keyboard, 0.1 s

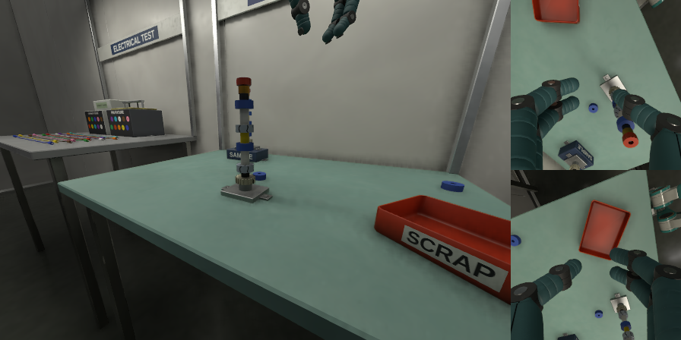R 305 -131 198, 0 100 0, -73 0 -69, 30, tips 0 -24 145, 12 23 147, -12 23 147. L 95 -135 317, 1 100 0, -92 1 -39, 36, tips 0 27 146, 12 -26 147, -12 -26 147. Base. Head 23 15. Camera 168, 0 26 97, 100 0 0

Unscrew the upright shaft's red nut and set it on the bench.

B 8 14 1.7
